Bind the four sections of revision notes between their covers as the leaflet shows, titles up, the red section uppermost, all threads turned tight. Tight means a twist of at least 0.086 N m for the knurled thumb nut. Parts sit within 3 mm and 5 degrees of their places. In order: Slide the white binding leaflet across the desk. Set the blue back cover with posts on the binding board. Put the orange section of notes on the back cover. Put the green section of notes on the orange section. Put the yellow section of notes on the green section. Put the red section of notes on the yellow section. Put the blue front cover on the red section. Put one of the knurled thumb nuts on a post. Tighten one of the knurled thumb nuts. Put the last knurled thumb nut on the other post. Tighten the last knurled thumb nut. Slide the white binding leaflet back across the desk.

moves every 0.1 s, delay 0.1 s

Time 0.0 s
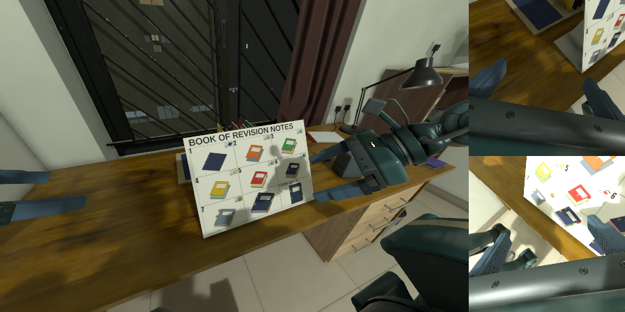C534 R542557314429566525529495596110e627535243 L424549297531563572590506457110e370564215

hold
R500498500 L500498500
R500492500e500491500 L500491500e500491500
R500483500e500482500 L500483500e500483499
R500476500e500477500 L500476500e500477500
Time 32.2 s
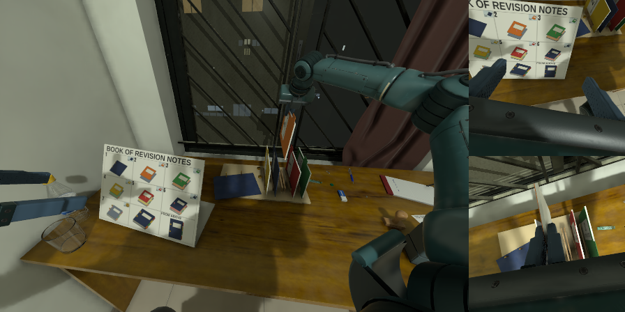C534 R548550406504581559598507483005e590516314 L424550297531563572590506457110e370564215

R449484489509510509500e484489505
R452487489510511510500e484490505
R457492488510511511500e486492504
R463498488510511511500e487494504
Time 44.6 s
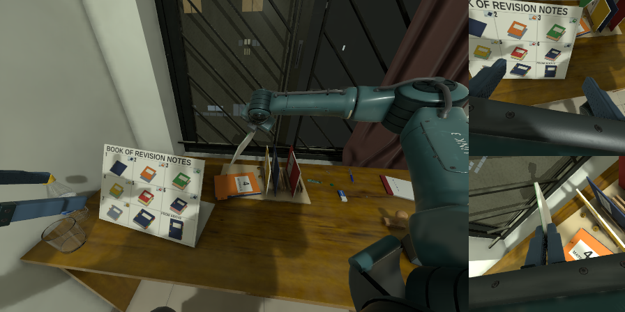C534 R518565397506563578581542460005e582521320 L424550297531563572590506457110e370565215

R484529490510513511500
R490530490510512511500
R494531490511512511500e483518509
R497532489511513511500
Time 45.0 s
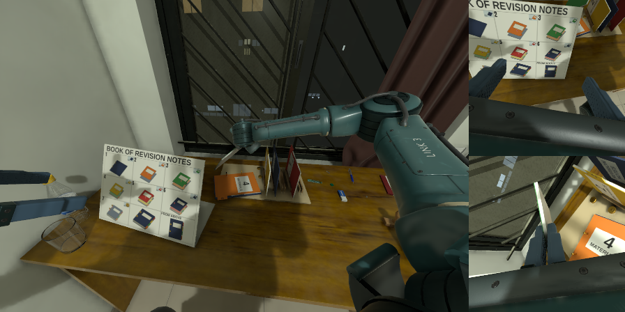C534 R510579392512549586562564455005e572530326 L424550297531563572590506457110e370565215

R500532490511513511500
R503533490511512512500
R505533490511512512500
R505533490510512511500
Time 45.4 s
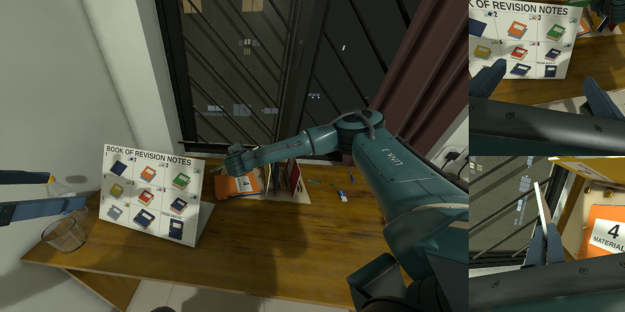C534 R510593387521538590542580457005e565542329 L424550297531563572590506457110e370565215

R505531491510512511500e483528502
R505530492511513511500e481527501
R504530492511513511500
R503529492510512511500
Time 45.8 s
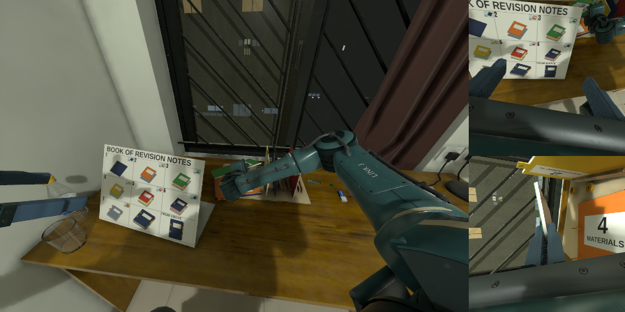C534 R512607384533528590520591465005e558554329 L424550297531563572590506457110e370565215

R502525493510511510500
R501521494507507507500
R500518496504504504500
R500509499
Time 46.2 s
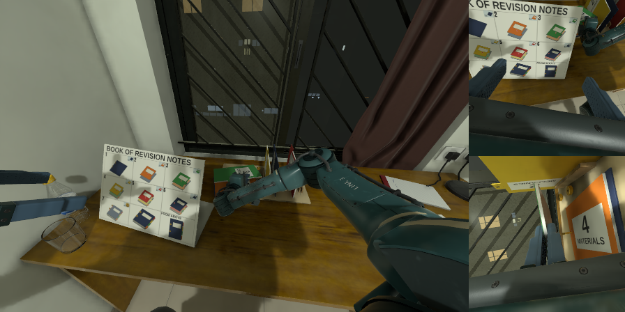C534 R513617381542522588504597474005e552564327 L424550297531563572590506457110e370565215

hold
hold
R500502500
R499504500500499500500
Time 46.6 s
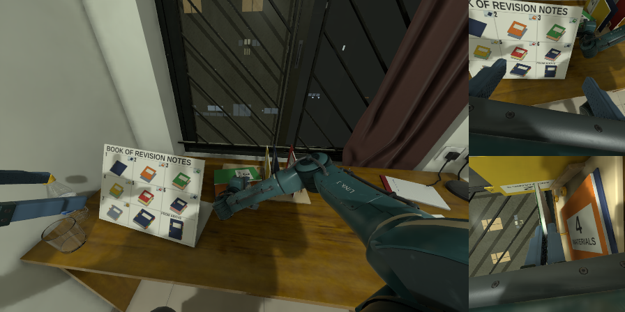C534 R513619381542521588503597475005e552565327 L424550297531563572590506457110e370565215

R499504499
R500504499
R500504500
R500504500
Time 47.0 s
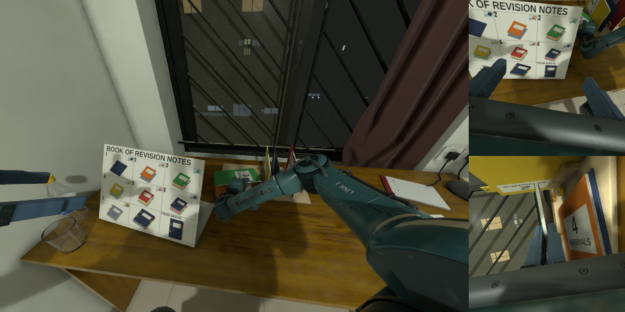C534 R513621381542522588504597475005e552566327 L424550297531563572590506457110e370565215

R500505500
R500506500
R500506500
R500506500
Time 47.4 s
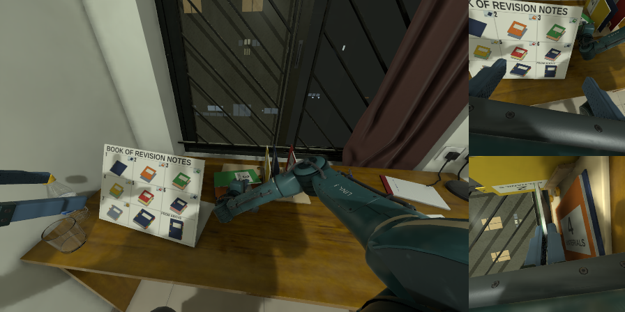C534 R513623381542521588504597475005e551567326 L424550297531563572590506457110e370565215

hold
R500501500
hold
hold
R500502498497500500510
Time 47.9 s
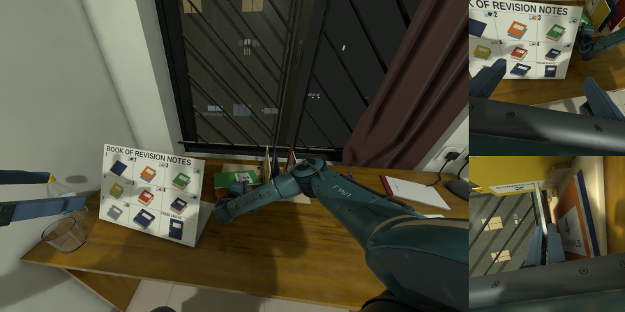C534 R513624381542521588504597475005e551568326 L424550297531563572590506457110e370565215

R500503496493500499523e501494502
R500505493488500498500
R500507490484500498500
R502508487482501498500
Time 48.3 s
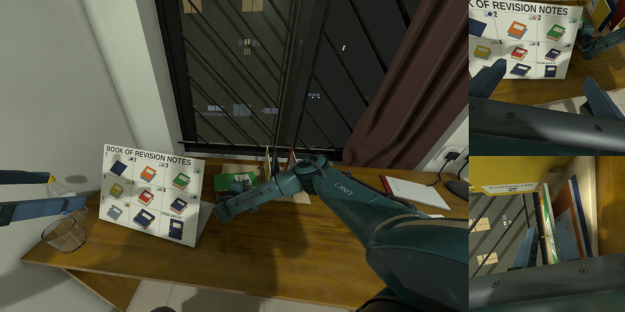C534 R513626378542534584506592460028e552565327 L424550297531563572590506457110e370565215

R503505484482500497500
R503497481483498496500
R504487482485496495500
R503472492488491494500
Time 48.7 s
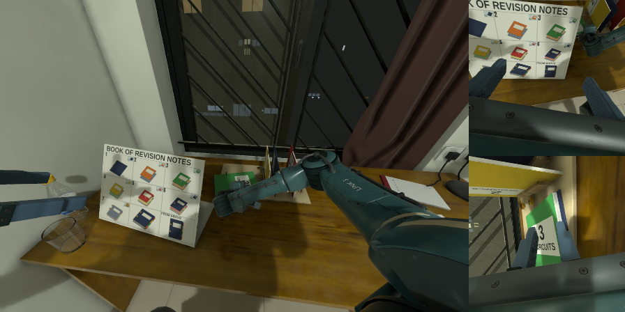C534 R514625370543551575512578439028e557561328 L424550297531563572590506457110e370565215

R504461502491487492500e522467503
R506457509492485491500e524464501
R507460512491485491500e523466499
R509463514491485491500 Le499499500
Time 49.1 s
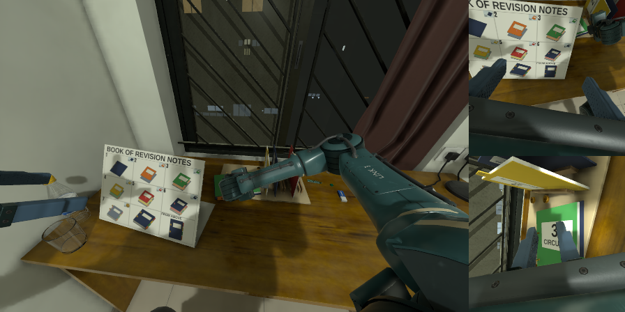C533 R517608373534556575535567434028e567547329 L424549297531563572590506457110e370565215

R510466516492485491500
R512469518492485492500
R514474519491484492500
R515477520491484491500
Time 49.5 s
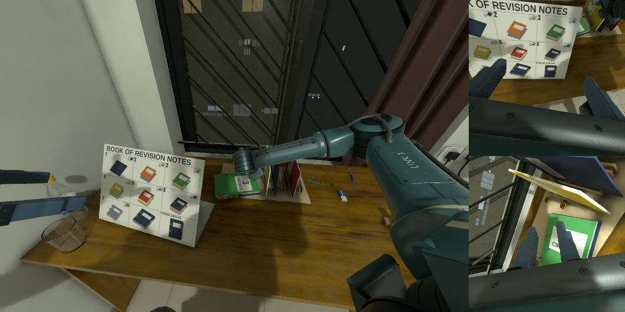C534 R522595380524562574558553437028e579536325 L424549297531563572590506457110e370564215

R515480520492485491500
R515483521492485491500
R516487521492484491500
R516490520491484491500
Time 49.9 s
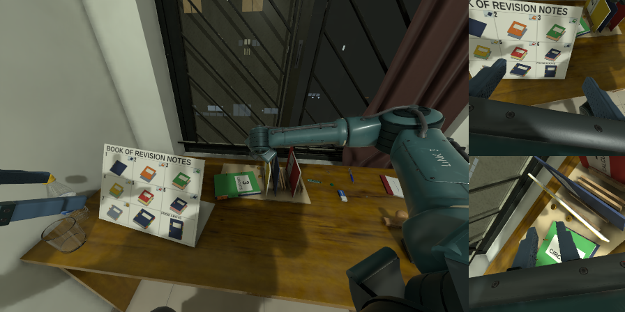C534 R528587389516569571577536447028e586532321 L424549297531563572590506457110e370564215

R515493518491485491500
R513496517492485491500
R512500515492484491500
R511503513492484491500
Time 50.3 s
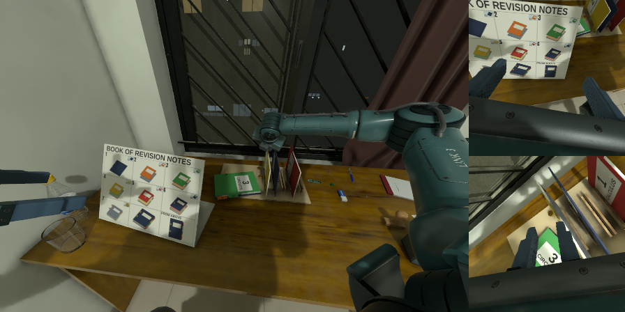C534 R533586396511575565589521460028e589531319 L424549297531563572590506457110e370564215

R509505511492484491500
R506508508492485492500
R504510505492486492500
R503508503494489494500
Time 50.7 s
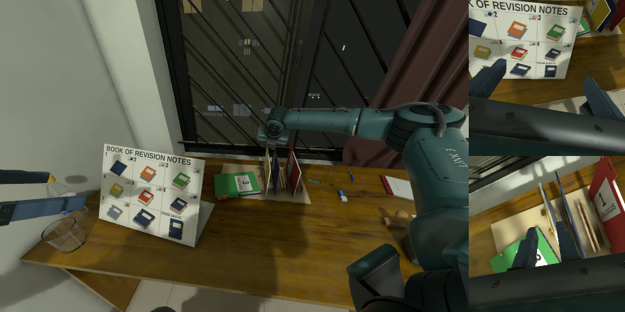C534 R537589400507582556598504483028e588531319 L424549297531563572590506457110e370564215

R502506502496493496500e497497501
R501503501498497498500
hold
hold
